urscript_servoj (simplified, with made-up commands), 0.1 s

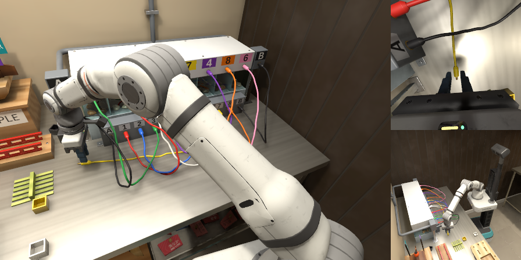R joints -41 53 70 0 57 -45, 569 439 43, 0 0 -100, -100 7 0, 21. Torso joints 508. Base. Camera -1 259 615, 71 -25 -65, -28 -96 7
servoj([-0.7111, 0.9275, 1.2259, 0.0006, 0.9890, -0.7889])
rq_move(206)
set_torso([0.508])
set_base([0.000, 0.000, 0.0000])

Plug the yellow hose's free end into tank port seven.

servoj([-0.7110, 0.9458, 1.2321, 0.0044, 0.9633, -0.7908])
